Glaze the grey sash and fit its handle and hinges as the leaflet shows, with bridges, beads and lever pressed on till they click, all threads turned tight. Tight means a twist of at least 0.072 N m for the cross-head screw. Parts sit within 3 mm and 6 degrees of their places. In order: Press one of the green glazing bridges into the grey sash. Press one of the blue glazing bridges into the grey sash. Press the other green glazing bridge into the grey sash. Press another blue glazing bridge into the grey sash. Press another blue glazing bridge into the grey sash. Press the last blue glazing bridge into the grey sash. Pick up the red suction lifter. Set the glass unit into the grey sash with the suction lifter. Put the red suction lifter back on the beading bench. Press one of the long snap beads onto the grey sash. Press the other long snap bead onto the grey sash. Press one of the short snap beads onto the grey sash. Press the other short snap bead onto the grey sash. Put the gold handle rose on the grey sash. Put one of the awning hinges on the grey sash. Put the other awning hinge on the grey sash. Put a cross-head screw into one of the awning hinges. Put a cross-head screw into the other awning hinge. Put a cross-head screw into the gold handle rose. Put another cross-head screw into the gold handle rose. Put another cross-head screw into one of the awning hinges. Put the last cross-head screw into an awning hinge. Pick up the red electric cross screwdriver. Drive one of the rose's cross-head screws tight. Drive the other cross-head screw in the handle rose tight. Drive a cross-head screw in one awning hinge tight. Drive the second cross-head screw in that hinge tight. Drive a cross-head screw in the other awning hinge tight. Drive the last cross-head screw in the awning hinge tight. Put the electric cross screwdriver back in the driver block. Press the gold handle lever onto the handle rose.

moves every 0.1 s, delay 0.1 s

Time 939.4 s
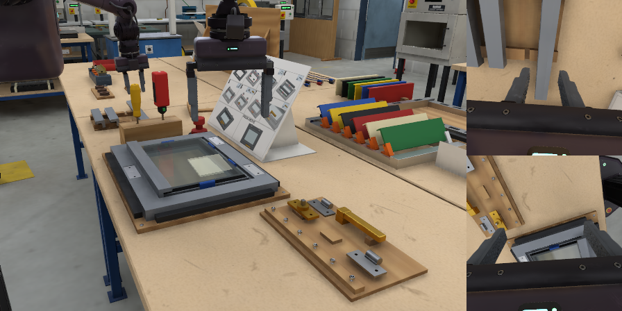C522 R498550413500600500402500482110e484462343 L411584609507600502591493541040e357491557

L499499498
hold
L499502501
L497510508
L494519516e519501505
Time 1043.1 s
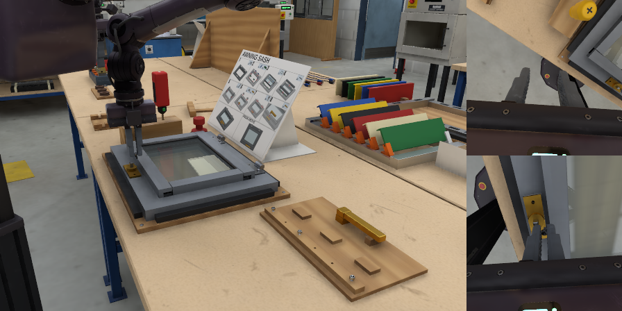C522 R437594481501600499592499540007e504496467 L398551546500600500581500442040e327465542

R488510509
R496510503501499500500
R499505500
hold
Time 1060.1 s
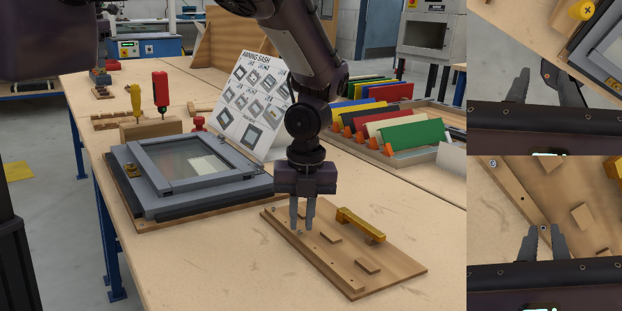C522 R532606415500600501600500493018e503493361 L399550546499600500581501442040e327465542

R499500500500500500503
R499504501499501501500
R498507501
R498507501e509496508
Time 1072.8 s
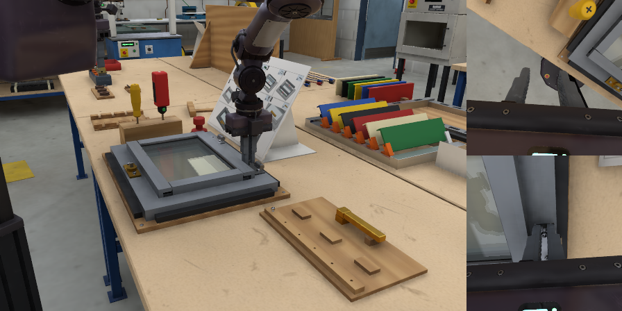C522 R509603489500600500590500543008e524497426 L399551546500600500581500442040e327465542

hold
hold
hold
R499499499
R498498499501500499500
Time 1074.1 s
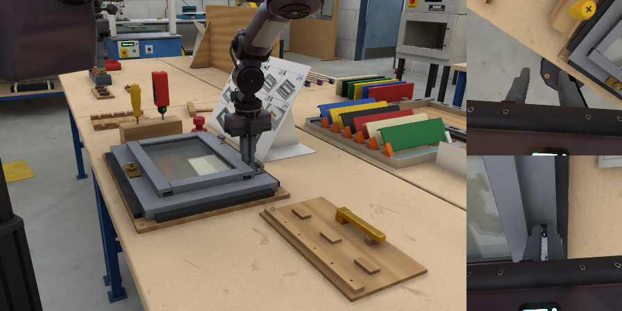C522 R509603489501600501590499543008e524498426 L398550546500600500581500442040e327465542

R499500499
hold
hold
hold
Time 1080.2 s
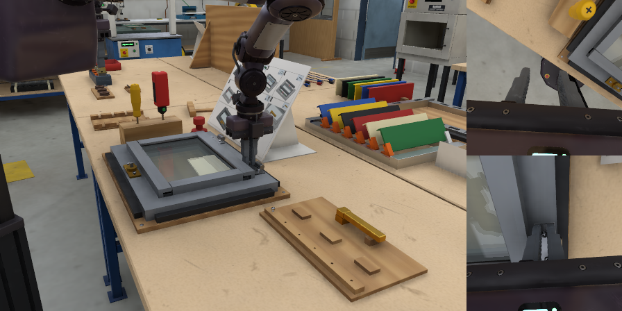C522 R509604488500600500590500543008e524498425 L399551546500600500581500442040e327465542

hold
hold
R499500499500500500510
hold
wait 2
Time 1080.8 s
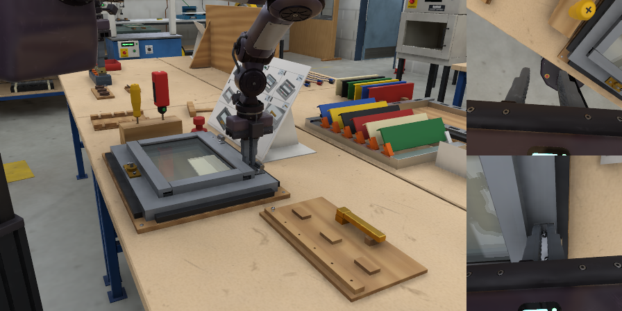C522 R509604488500600500590500543008e524498425 L399550546500600500581500442040e327465542

hold
hold
R500497499
R500489499
R500480497
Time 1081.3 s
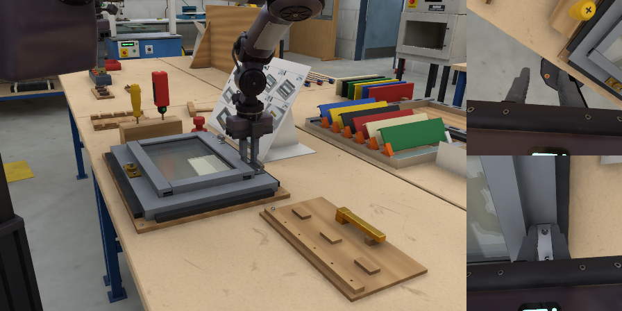C522 R509604488500600500590500543018e524498425 L399550546500600500581500442040e327465542

R501474491
R503473481
R506481466
R510490452
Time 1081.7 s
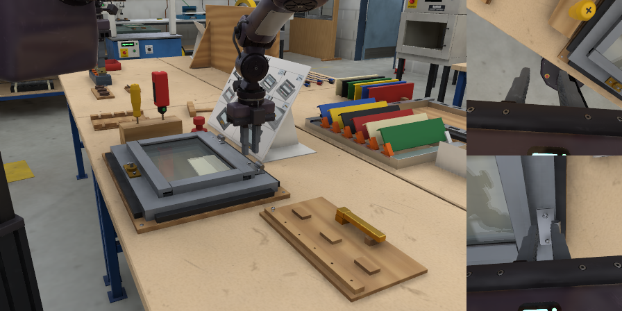C522 R510594484500600500590500543018e525494418 L399551546500600500581500442040e327465542

R512496442
R513499437
R513502437
R511504443
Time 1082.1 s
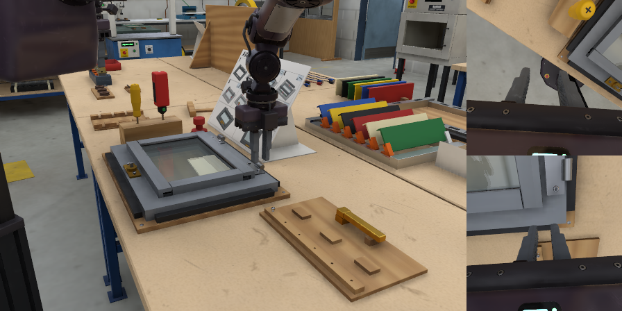C522 R516591460500600501590500543018e522492392 L399550546500600500581500442040e327465542

R508505455
R506509468
R503519483
R501527494
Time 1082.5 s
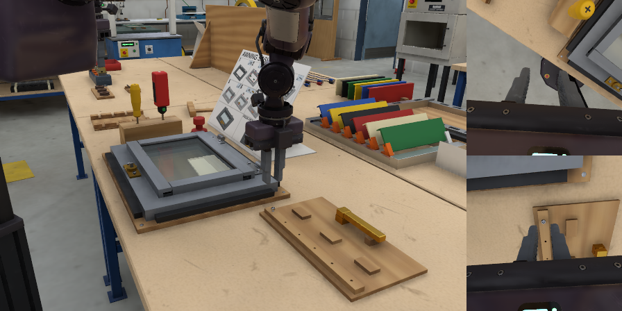C522 R520594439500600501590500543018e514492373 L399550546500600500581501442040e327465542

R500527498
R499520499
R499509500
hold
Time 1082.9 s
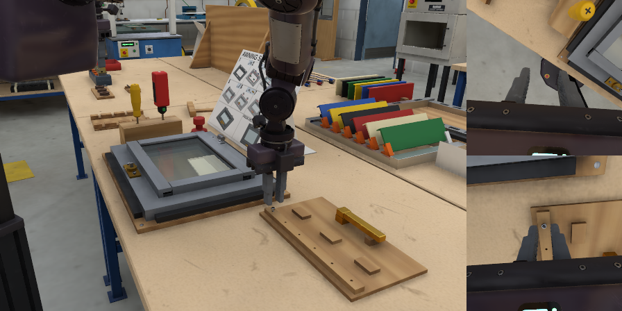C522 R521605438499600500590500543018e516493377 L399551546499600500581501442040e327465542

R498499499
hold
hold
hold
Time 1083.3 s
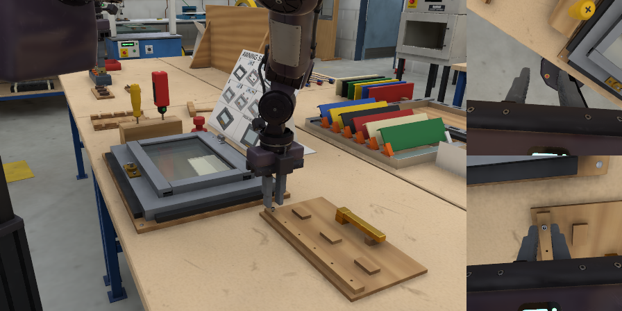C522 R521606438500600500590500543018e516493377 L399550546500600500581501442040e327465542

R499499500
R499499501
hold
hold
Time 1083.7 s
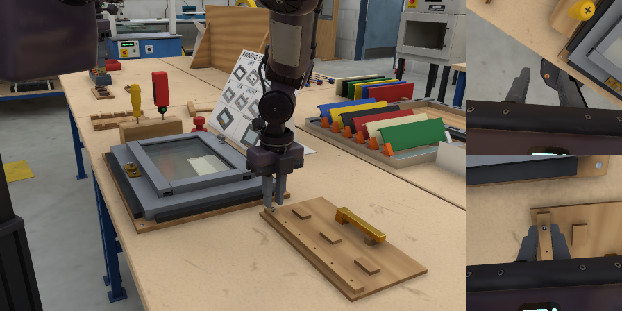C522 R521606438500600500590500543018e516493377 L399550546499600500581501442040e327465542

R499504498500501499503
R499508498
R499508498
R499505499
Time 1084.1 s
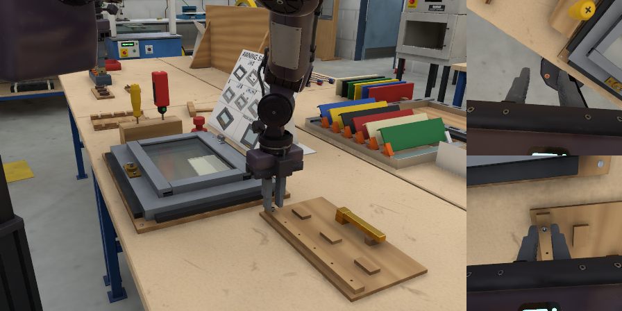C522 R521608438501600500590499543018e516494378 L399550546499600500581501442040e327465542

R499502500500500500500
hold
hold
hold
hold
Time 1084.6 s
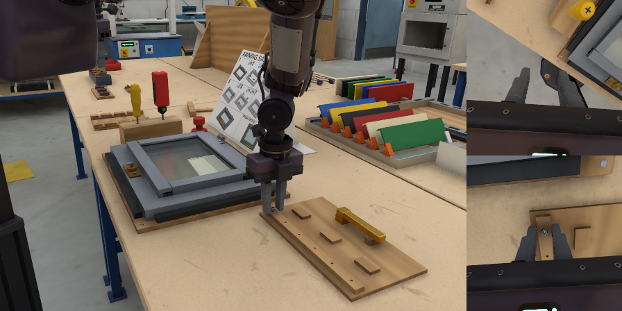C522 R521609438500600500590500543021e517494379 L399550546499600500581501442040e327465542

R499500500500500500479
hold
hold
hold
hold
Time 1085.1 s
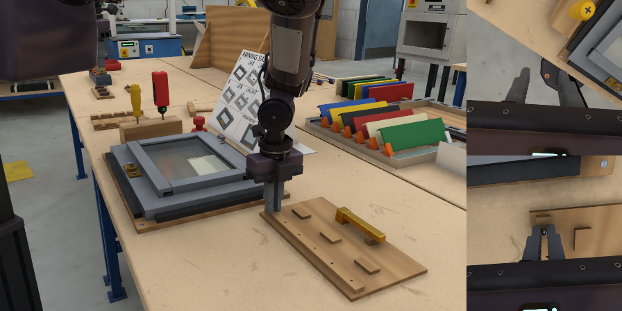C522 R521610438500600500590500543008e517494379 L399550546499600500581501442040e327465542

hold
R499493499
R499483499
R498473503
R496466509500499500500
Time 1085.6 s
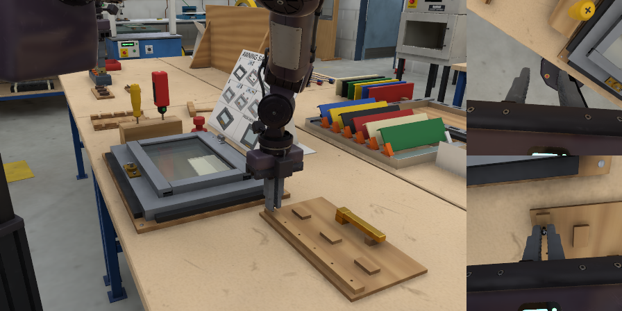C522 R521606438500600500590500543008e516493377 L399550546499600500581501442040e327465542

R492468521499497500500
R487479536499496500500
R483488549500495500500e523499549
R479491557500495500500
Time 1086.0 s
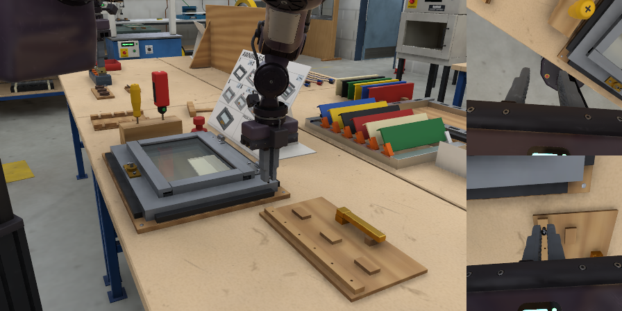C522 R517594447500600500589500546008e518493381 L399550545500600500581501442040e327465542

R479492560500496500500
R477494559500496500500
R477494559501496500500
R477496559501496500500
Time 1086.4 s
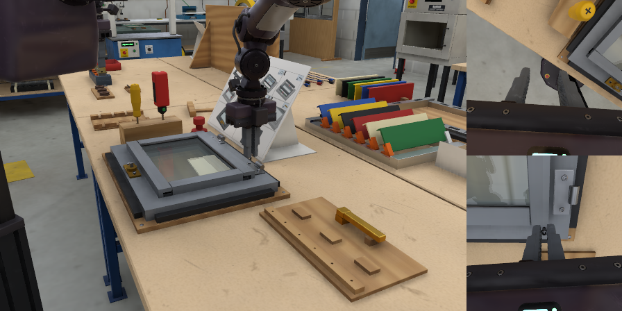C522 R508591474500600499585500552008e525492409 L399551546499600500581501442040e327465542

R478499560500496500500e492500566
R478501560500496500500
R479502560501495500500
R478504560501495500500
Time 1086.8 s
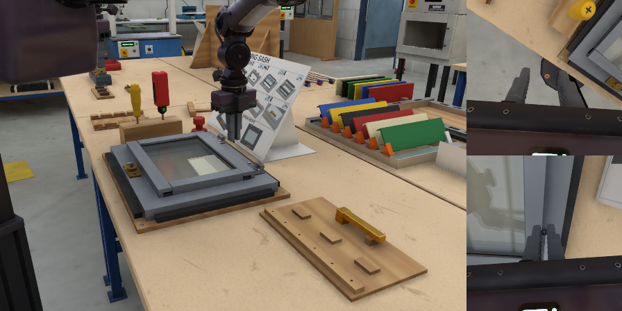C522 R498590501500600499582500557008e522493437 L399551546500600500581501442040e327466542

R478506558501496500500
R478506558501496500500
R481506552501496499500
R485505542501497499500
